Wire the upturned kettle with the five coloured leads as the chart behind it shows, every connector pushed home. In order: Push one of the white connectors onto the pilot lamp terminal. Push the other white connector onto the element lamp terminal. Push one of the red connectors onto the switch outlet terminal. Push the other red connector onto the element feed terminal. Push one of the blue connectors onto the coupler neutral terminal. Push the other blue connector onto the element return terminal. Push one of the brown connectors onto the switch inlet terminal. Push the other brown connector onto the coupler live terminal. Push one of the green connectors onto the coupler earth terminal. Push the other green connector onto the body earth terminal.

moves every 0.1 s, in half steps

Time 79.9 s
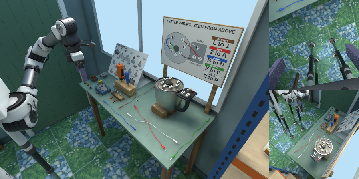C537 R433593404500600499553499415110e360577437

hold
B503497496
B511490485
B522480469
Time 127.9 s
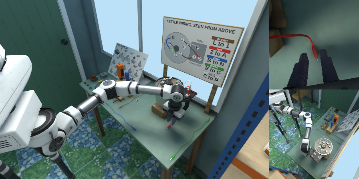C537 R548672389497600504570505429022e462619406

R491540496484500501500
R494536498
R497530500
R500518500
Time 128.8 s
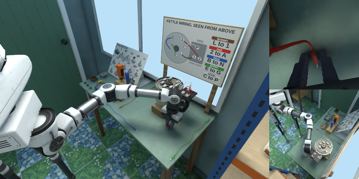C537 R547681388496600497570500429016e460624407

hold
hold
hold
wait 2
R500476500502500497500
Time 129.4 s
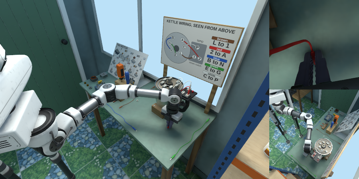C537 R547681388496600497570500429007e460624407

R497450500506498495500
R496424502514496491500
R496410505520494487500
R497398510528492483500
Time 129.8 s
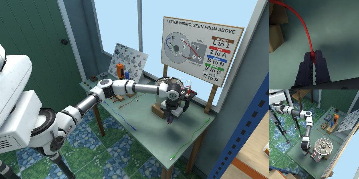C537 R547667389503600506572502431006e458616409

R496392515530490480500
R500388520530490480500e483432500
R503388527530490480500e482436497
R507390530530490480500e486436492
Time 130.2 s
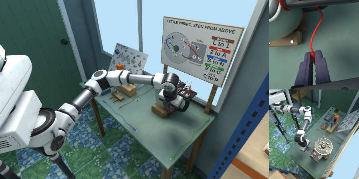C537 R547644393516595527577505437006e454602409

R509390534530490480500e488436489
R513390540529490481500e492438484
R517392545529490481500e493442482
R520394547529490481500e494446481
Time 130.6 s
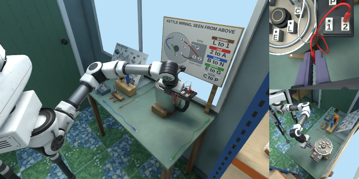C537 R549622401525585547582507443006e452590406

R522394551529492481500e497452480
R525398556529492481500
R531404563529492481500e508476483
R534418568530490480500e516496489
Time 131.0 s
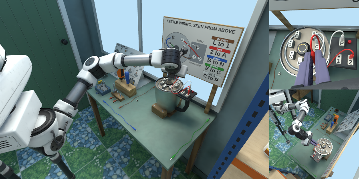C537 R555601412532570564586506450006e452581402

R536438572531490478500e520516497
R537480575531490478500e518534506
R538520570530490480500e513544512
R530558557524494485500
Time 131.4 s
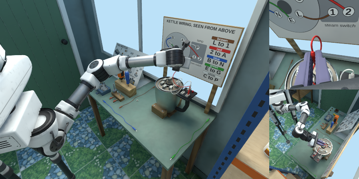C537 R561594425535553577590504457007e456587402

R522578541514496491500
R513582527e499530512
R508574516
R506560509
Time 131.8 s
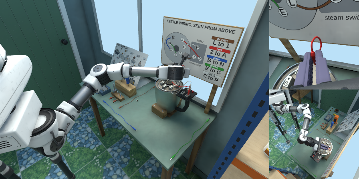C537 R565611433536543583591503459007e456593405

R502548507
R502530504
hold
hold
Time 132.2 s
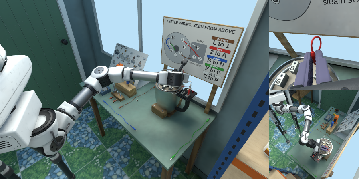C537 R566617434536543583591502459007e457596406

hold
hold
R500474497
R498448496
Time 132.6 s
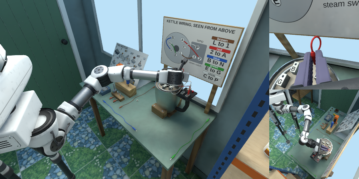C537 R566614434536543583591502459007e457596406

R496422492
R491412488
R486406472495504504500
R476416455490510510500e484460491
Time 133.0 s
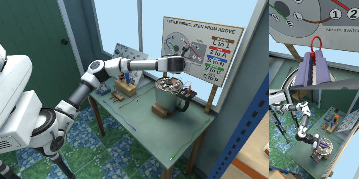C537 R564596430537546581590503457007e456587403

R466456438485516516500
R460504426480520520500
R460546420479522522500
R458570422477522521500
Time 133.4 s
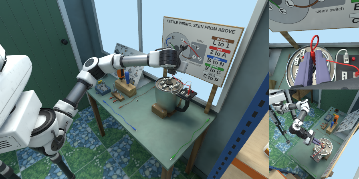C537 R556598415540561568583508444007e450584404

R462588427477520521500
R466596432479520522500
R468600436479520522500e491548523
R470602440479520522500e493554522
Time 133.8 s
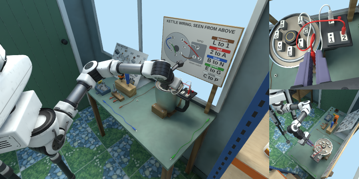C537 R548617401539575553572510432007e447591409

R471604446476522522500e495556521
R473606450476522522500e497556518
R476608455476522522500
R477610461478522523500
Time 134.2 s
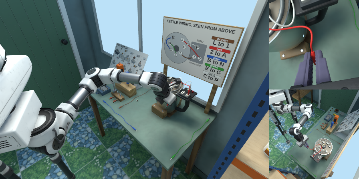C537 R543639391533588534559509420007e446602413

R479612467479522522500
R482610474478520519500
R482606481482518517500e494564508
R484598485484514515500e496560505
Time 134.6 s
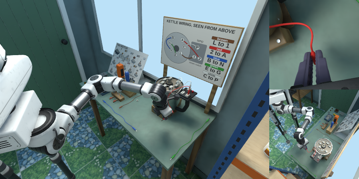C537 R539661386524595517546504412007e444615415

R486586489489510512500
R489572494491508508500
R491560496
R492546497497502500515
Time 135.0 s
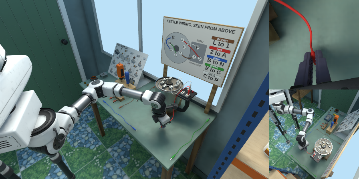C537 R537675384520597511542502409007e443623416

R494526498
hold
hold
R501498498499500502500
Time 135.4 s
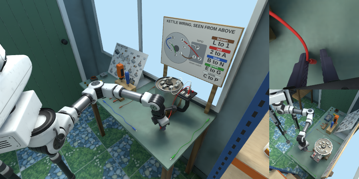C537 R536677384520597511542501409022e442625416

R497482498498500506500
R494466495494500511500
R491458496490498517500e520484493
R492462497488496523500
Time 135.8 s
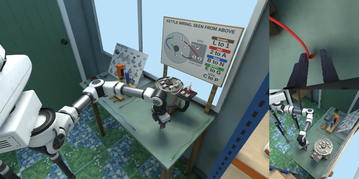C537 R535671384511599506543500410022e445622415

R492470497489498522500
R492474497491498516500
R497482498
R500492500498500503500
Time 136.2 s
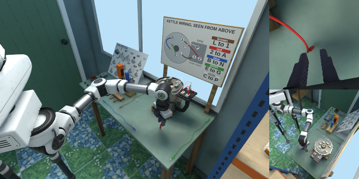C537 R534666383502600501544500410022e449619413

hold
hold
R491504498502496494500
R484506495501490488500
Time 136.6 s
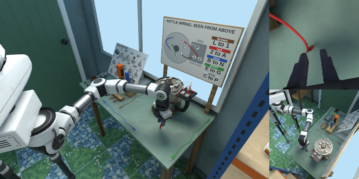C537 R533667383504600501545499411022e448620414

R481506496499486482500
R484504495497482478500
R476506489498482479500
R469504485500484480500
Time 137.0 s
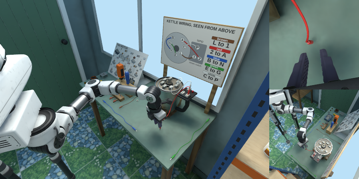C537 R529668381518598501555491417022e438623417

R477508491499488484500
R493512500498492489500
R500510503499496494500
hold
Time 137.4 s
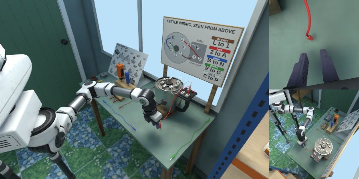C537 R527669381525597502558486420022e432626419

hold
hold
hold
hold
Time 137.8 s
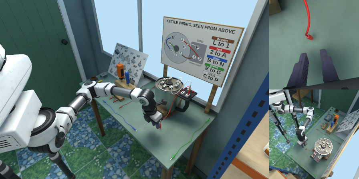C537 R527669381525597502558486420022e432626419

hold
hold
hold
hold
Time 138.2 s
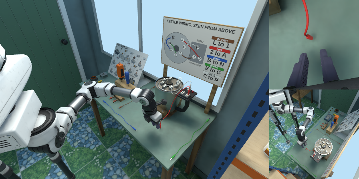C537 R527669381525597502558486420022e432626419

R505508504496494499500
R509514504490486497500
R512518507487482498500
R514516511488482496500
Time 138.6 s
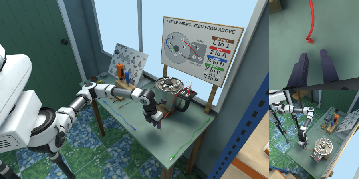C537 R529672382526596498565481427022e431629419

R518518513490488497500
R519520514494492498500
R520516513
R517512510
